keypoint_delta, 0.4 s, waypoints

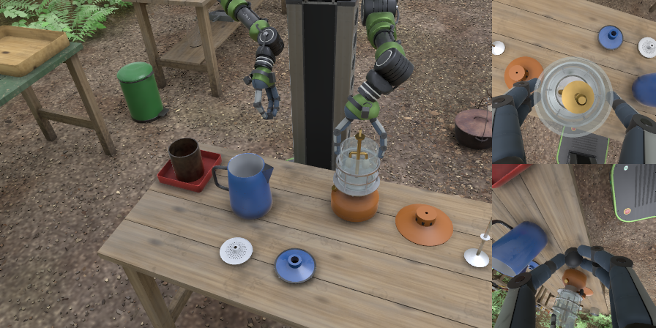R -16 828 1173, 7 91 -42, 59 30 75, 18, tips 0 -20 144, 12 14 146, -12 15 146. L 226 781 895, -10 88 -46, -98 0 22, 97, tips 0 57 146, 12 -56 147, -12 -57 147. Base. Camera 1002, -7 66 74, 99 11 0

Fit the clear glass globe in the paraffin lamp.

R500500500509504511491495489t500516495i500491497m500483492 L500499502496499500505499498t500502500i500498500m500498500 B500500500
